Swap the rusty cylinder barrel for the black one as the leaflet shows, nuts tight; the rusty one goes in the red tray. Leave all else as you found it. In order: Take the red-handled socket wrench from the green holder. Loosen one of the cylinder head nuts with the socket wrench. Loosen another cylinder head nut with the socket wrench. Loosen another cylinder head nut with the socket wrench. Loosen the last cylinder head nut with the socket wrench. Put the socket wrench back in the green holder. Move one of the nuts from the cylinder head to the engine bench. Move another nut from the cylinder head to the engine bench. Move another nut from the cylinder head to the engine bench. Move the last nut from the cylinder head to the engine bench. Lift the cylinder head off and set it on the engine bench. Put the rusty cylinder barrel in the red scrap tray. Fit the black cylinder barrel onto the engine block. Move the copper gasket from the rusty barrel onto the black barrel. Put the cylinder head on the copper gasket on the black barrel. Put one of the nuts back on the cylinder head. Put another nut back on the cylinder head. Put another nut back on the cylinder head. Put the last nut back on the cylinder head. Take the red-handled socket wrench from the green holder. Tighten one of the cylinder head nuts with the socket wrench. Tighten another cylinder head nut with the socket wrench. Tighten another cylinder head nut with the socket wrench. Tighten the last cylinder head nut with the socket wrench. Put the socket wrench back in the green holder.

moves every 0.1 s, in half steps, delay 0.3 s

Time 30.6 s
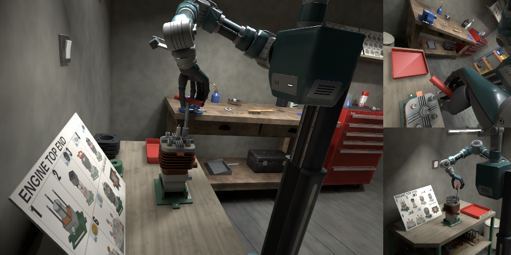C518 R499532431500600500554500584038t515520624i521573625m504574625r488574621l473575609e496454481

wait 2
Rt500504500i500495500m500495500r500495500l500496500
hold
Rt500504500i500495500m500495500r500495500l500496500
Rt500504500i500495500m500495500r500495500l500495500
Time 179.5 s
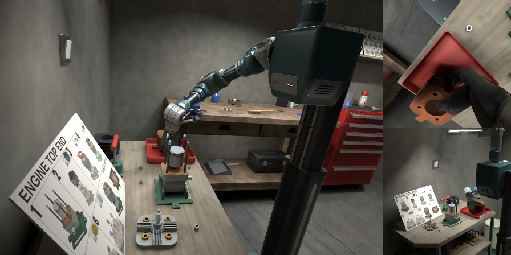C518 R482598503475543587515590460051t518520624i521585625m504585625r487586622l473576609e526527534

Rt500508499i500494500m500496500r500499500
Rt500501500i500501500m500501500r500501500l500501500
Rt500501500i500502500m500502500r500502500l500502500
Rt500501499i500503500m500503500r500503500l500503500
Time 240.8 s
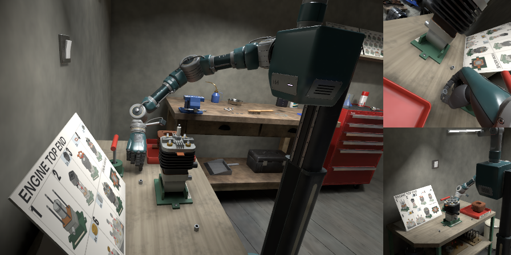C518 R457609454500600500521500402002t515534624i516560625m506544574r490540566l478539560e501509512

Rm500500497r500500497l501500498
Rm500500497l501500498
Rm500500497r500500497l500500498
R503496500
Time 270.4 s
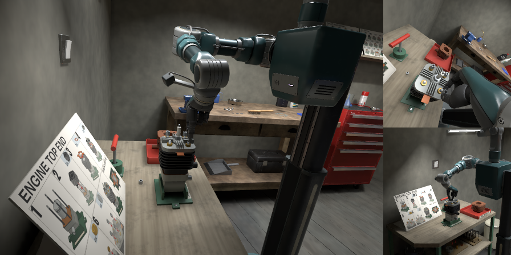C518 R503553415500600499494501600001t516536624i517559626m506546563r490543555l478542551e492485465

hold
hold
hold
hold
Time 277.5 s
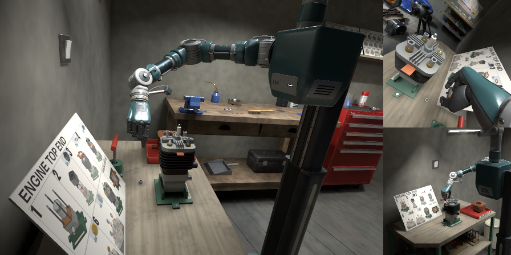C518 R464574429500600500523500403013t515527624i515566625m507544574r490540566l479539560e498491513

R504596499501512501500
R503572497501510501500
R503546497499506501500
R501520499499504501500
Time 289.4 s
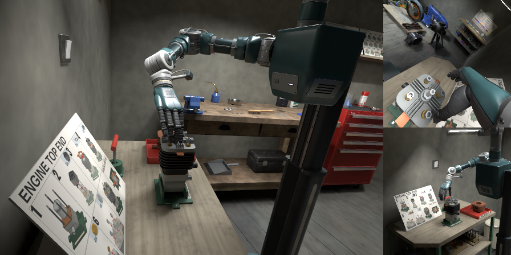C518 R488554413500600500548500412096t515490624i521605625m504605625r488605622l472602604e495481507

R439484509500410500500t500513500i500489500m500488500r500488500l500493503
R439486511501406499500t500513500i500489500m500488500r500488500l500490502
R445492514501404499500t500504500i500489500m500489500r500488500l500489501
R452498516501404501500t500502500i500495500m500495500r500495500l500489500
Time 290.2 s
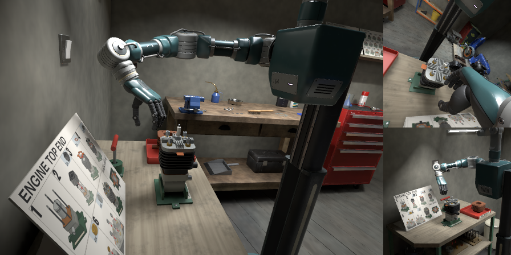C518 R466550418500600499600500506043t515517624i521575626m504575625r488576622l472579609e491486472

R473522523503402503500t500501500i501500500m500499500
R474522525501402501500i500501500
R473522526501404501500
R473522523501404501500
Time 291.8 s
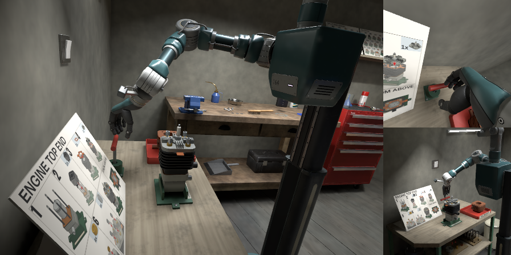C518 R442568436501600501408500539038t515520624i521574625m504573625r488574622l472576609e492477493

R481514515499438501500e516524543
R487506510499460501500e509518524
R494504503
hold
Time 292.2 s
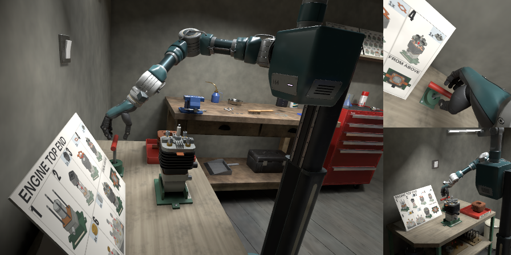C518 R437573441500600501403501475038t515520624i521574625m504573625r488574622l472576609e496482510

R501498499500500500500
hold
hold
R503508500
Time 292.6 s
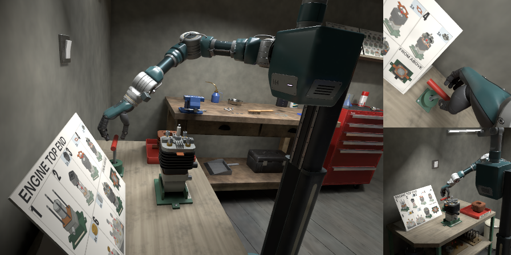C518 R435574442500600501409500458038t515520624i521574625m504573625r488574622l472576609e497484513

R501516501497502500500
R501524501
R501528501
R501530499
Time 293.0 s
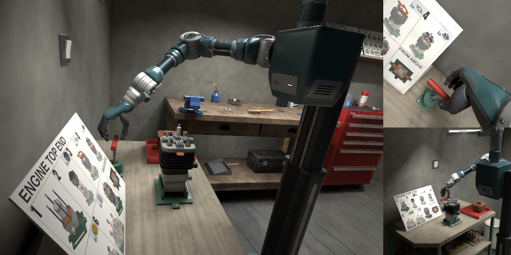C518 R435575443500600501409500458038t515520624i521574625m504573625r488574622l472576609e497484513

R503526497
R503514497
hold
hold
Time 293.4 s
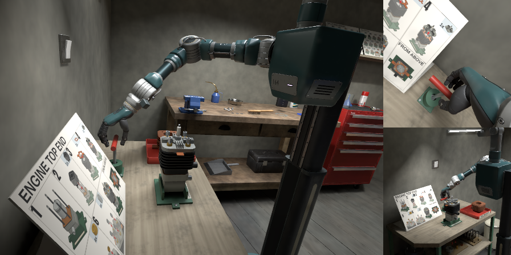C518 R434582443500600500409500458038t515520624i521574625m504573625r488574622l472576609e497489511

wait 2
Rt500503500i500497500m500497500r500497500l500498500
Rt500505500i500495500m500495500r500495500l500496500
Rt500505500m500495500r500495500l500496500
Rt500505500i500495500m500495500r500495500l500495500
Rt500504500i500495500m500495500r500495500l500495500
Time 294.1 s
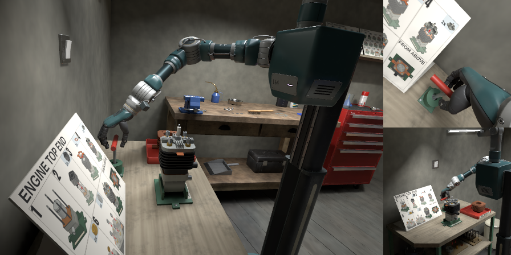C518 R434582443500600499409500458035t515521624i521572625m504571625r488572622l472575609e497490511

Rt500504500i500495500m500495500r500495500l500495500
Rt500504500i500495500m500495500r500495500l500495500
Rt500505500i500495500m500495500r500495500l500494500
Rt500505500i500495500m500495500r500495500l501494500
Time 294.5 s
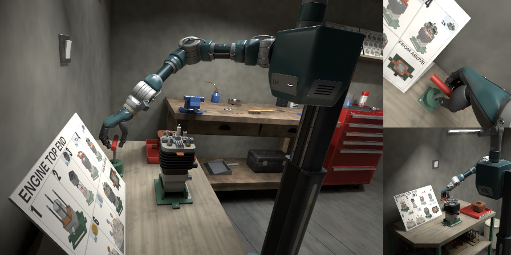C518 R434582443500600499409500458024t515527624i521566625m504566625r488567622l472570609e497490511

Rt500505500i500495500m500495500r500495500l501494500
Rt500505500i500495500m500495500r500495500l500494500
Rt499505500i500495500m500495500r500495500l500494500
Rt499500500i500499500m500495500r500495500l500494500
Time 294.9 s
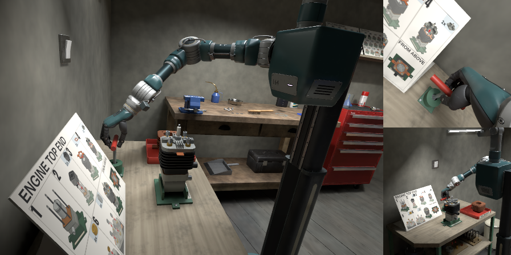C518 R434582443500600499409500458013t515532625i521560625m504559625r488560622l472563609e497490511

Rt500504498i500498499m500499499r500494500l500495500
Rt501509497i500496498
Rt501511497m500500499
Rm500499499
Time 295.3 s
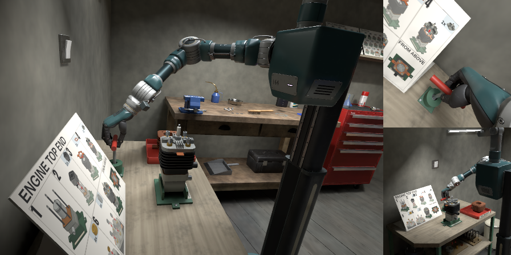C518 R434582443500600499409500459006t515534625i521557626m504554626r488554622l472555610e497489511

Ri500495499m500498499
hold
hold
R501484499i499494498
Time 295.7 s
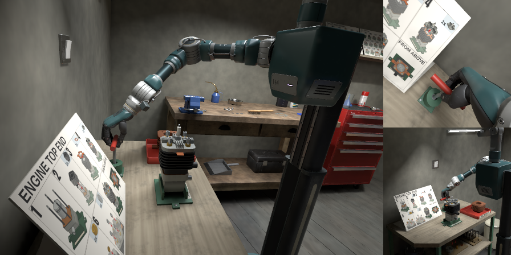C518 R434582443500600500409500458005t516536624i521557626m504555625r488551622l472553610e497490511

R501468499l501499499
R501450499t500510497r500498499
R504440499
R509444497500506500500t500512496i500493497
R514454495501514499500r500499499
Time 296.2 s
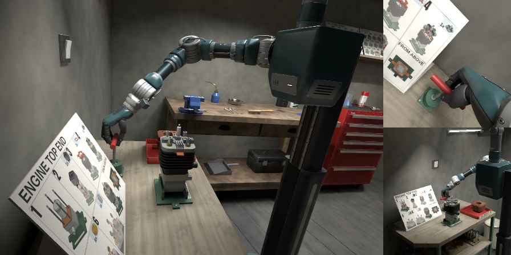C518 R434580443500600500409500458005t516536625i521556626m504554625r488551622l472552610e497488512

R530458491500530497500i500494498m500498499
R546448487500546497500
R560436484500562497500
R567424480500572497500e492460474
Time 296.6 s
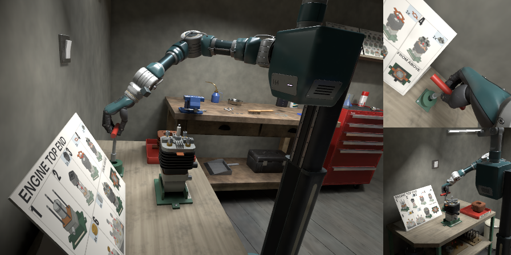C518 R436568442501600500406501465004t516536624i521556625m504555625r487550621l473552609e498481515

R573420477500576497500
R574420479500578497500
R575422480499578496500
R574422482499578496500
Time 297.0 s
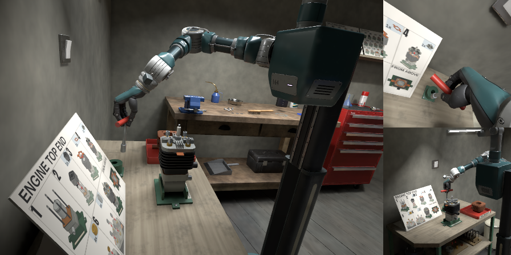C518 R448555439502600498400502510004t516536624i521556625m504555625r487550621l473552609e497474511

R573422480499578496500
R574426479497576497500e496454443
R578436480499572499500e504432441
R585450485499568499500e514418442
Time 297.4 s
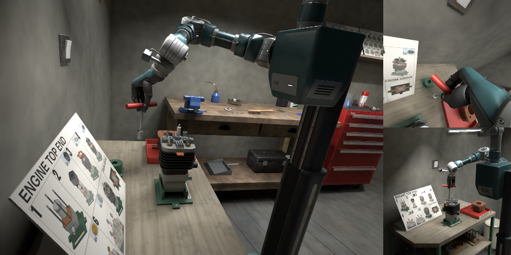C518 R463539436502600494421505561004t516536624i521556625m504555625r487550621l473552609e495467501

R592468489499562499500e522416448
R595482492499556499500e522432457
R588492493499548499500e513464468
R572500494497538497500e505488482
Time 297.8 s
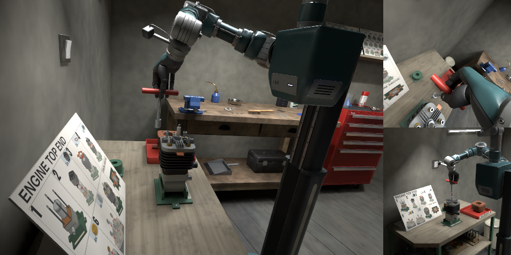C518 R479527433499600492460507591004t516536624i521556625m504555625r487550621l473552609e498452490

R548510495499524499500
R527516496499512499500
R513512496
R506504497500502497500
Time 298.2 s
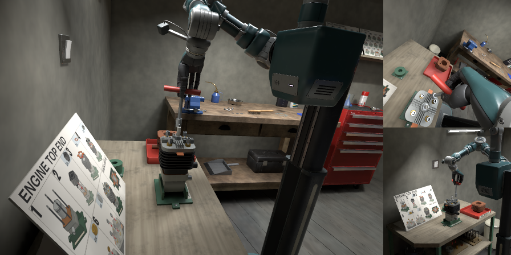C518 R494525432496600491487508599004t516536624i521556625m504555625r487550621l473552609e500447486

hold
hold
R507498496500492500500
R509498495499484501500
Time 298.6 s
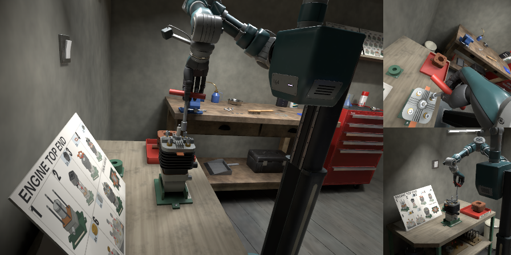C518 R497528432497600491493509599004t516536624i521556625m504555625r487550621l473552609e499448484

R511498495499480501500
R510498496500482500500
R506498497500488500500
hold
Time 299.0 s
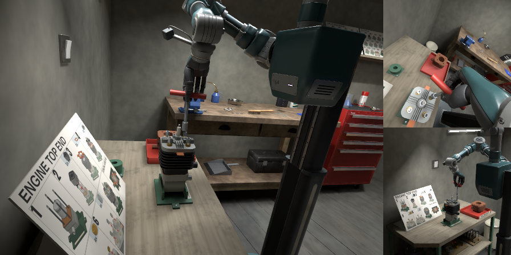C518 R498528431497600491487509599004t516536624i521556625m504555625r487550621l473552609e499447484

Rt499511496
hold
hold
R504500499
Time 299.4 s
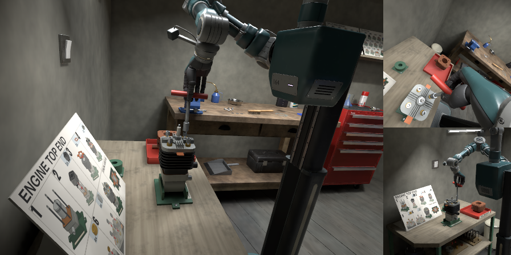C518 R499528431498599490479509597004t516536624i521556625m504555625r487550621l473552609e499447485

R503502497
R501502499
R501502499
R503504497
R504504499
R504504499
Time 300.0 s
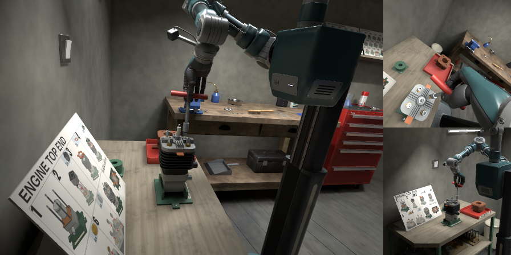C518 R499528431498599490479509597004t516536624i521556625m504555625r487550621l473552609e499448485

R503504500
hold
R503500497
hold
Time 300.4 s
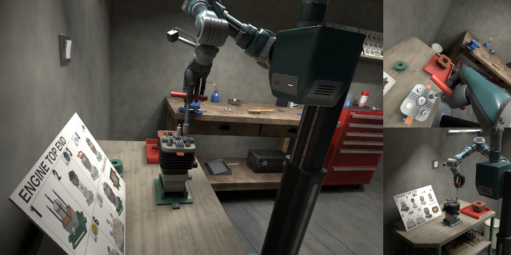C518 R499530431498599490479509597004t516536624i521556625m504555625r487550621l473552609e499448484

hold
R504504499
R504508499
R504512499
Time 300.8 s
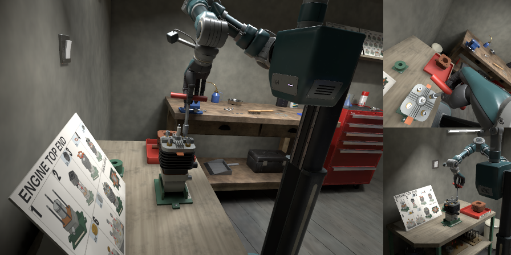C518 R499530431498599490479509597004t516536624i521556625m504555625r487550621l473552609e499448484

R503510497
hold
Rt499511497i499493498m501498500
hold
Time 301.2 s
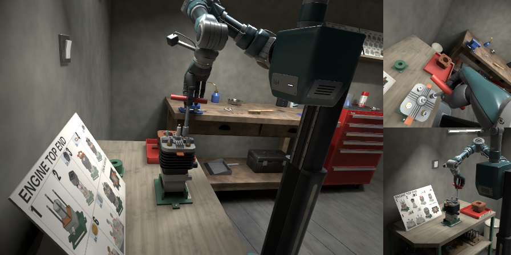C518 R499532431498599490479509597004t516536624i521556625m504555625r487550621l473552609e498450483

hold
R501500499t499508497i500495498m500499499r500500501
Rt500503499i500498499r501500500
Rt500499500i500501500m500501500r500500499l500501500
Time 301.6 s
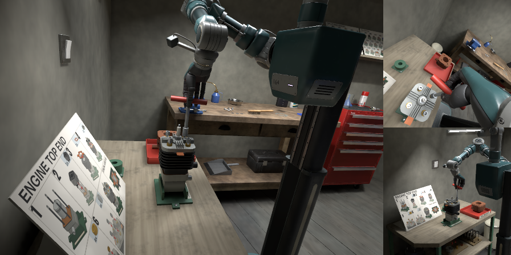C518 R499533431498599490479509597004t515536625i521556626m504555626r487550621l473552609e498450483

Rt500499500i500502500r500501499l500502500
R504498499t500498500i500502500m500502500r499503500l500503500
Rt500498500i500503500m500503500r500503500l500503500
Rt500495500i500506500m500507500r500507500l500506500
Rt500490500i500511500m500512500r500513500l498514500
Rt500487500i500513500m500513500r500516500l499515501
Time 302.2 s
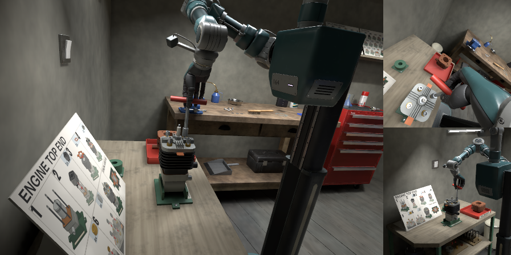C518 R499533431498599490479509597009t516533625i521558626m504556625r487552621l473554609e498450483

Rt500491500i500510500m500510500
Rm500506500r500510500l501509500
hold
hold
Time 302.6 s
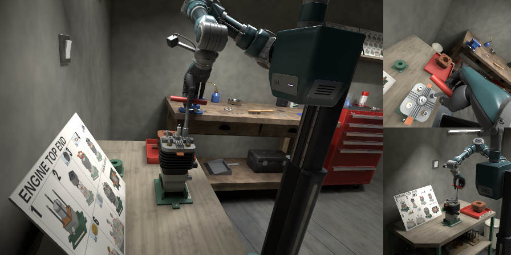C518 R499533431498599490479509597032t515522625i521570626m504569625r487567621l471569610e498450483

hold
R504498499497500497500
R516488499481496483500
R531478501464492465500
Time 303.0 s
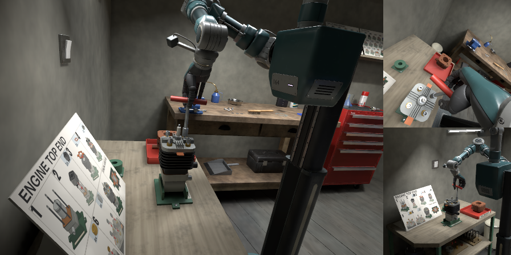C518 R499533431498599490479509597038t515520625i521573626m504574625r487574621l472576609e498450483

R538472505456490457500
R534474504458490457500
R523484498472494471500e510522560
Re504510524
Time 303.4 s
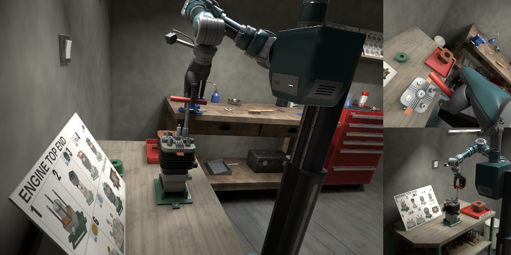C518 R502530430511597478478524595038t515520625i521573626m504574625r487574621l472576609e498452493

R504498493
hold
hold
hold
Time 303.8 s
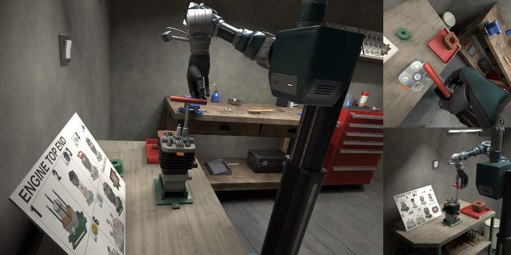C518 R507526430531586460482547586038t515520625i521573626m504574625r487574621l472576609e500457506

R514500451500494500500
R516502401500490500500e475492399
R475502388500488500500
R422500419500488500500
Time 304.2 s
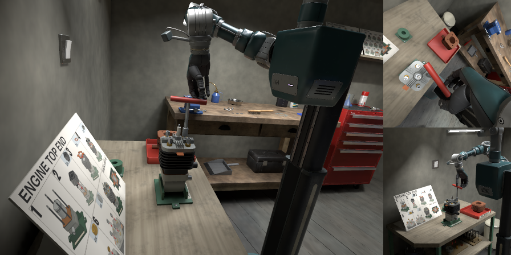C518 R507526430531586460482547586038t515520625i521573626m504574625r487574621l472576609e500457507

R393500486500488500500
R397500552499488501500
R441500601499490501500e514506587
R499498620499490501500e526498608
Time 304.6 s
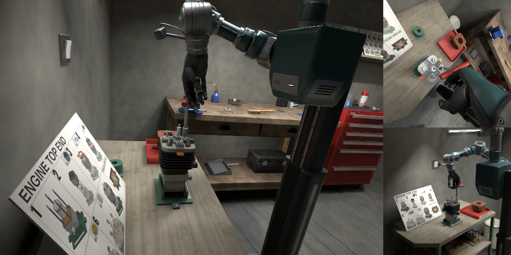C518 R499526410535586464474547585038t515520625i521573626m504574625r487574621l472576609e495458488

R566498598500488500500r500501501
R609498553501488501500
R619500483501488501500
R601500426500488500500e483482428
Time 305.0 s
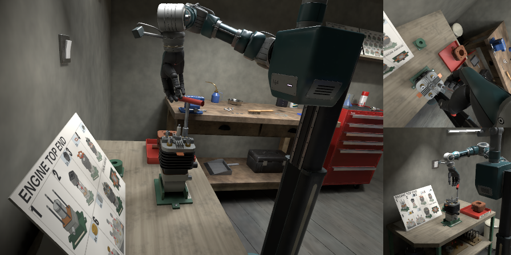C518 R490527431538586465468547582038t515520625i521573626m504574625r487574621l472576609e499459508

R546502389501488499500
R487500382501490499500
R430500415500488500500
R395500465500488500500
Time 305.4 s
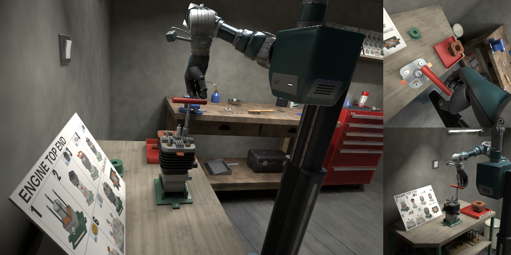C518 R510527429540586468461547579039t515520625i521574626m504574625r487574622l472576609e499456503

R396500536499490501500e499514531
R425500586497490500500e510506577
R485498614499488501500
R546500611500488500500
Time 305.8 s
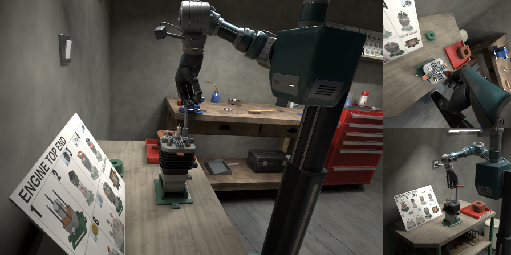C518 R499527411543586473454546576038t515520625i521573626m504573625r487574622l472576609e495458486

R599500566500488500500
R621500508501488501500
R604500441503488500500e486482439
R566500395501488499500e475482393
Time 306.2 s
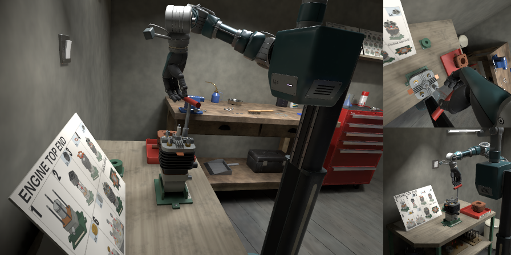C518 R496527435545586476448547571038t515520625i521573626m504574625r487574622l472576609e500459509

R501500380501488499500
R445502400500488500500
R402500456499490499500
R389498515497490500500
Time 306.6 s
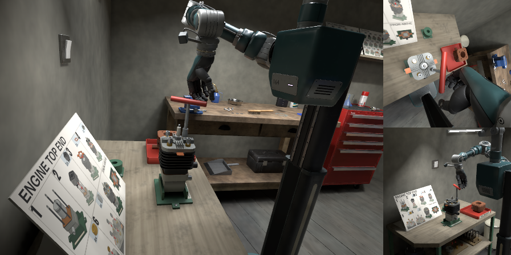C518 R513527425546586480442547567039t515520625i521574626m504574625r487574622l472576609e497456497

R415500576499490501500e507508571
R464500612499488501500
R533500612499488501500
R586498584500488500500
